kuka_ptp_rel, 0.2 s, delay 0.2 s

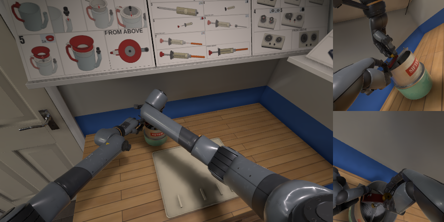R joints 42 19 -31 67 8 -70 54, 742 -172 172, 1 1 -100, 95 -31 0, 15, tips 12 29 123, 25 60 124, 6 62 125, -13 42 57. L joints 47 15 -56 58 52 -13 -5, 723 -71 119, 32 -34 -89, -62 64 -46, 0, tips 35 -77 94, 30 -110 120, 6 -40 65, -13 -37 60. Torso joints 840. Base. Camera 146 -27 745, 71 -25 -66, -33 -94 0

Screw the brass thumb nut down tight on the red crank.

R: PTP_REL {A1 0.15, A2 -0.15, A3 -0.08, A4 -0.24, A5 -0.08, A6 0.01, A7 0.06}
R: GRIP(0.0)
L: PTP_REL {A1 0.13, A2 0.19, A3 -0.24, A4 -0.03, A5 0.58, A6 0.17, A7 -0.22}
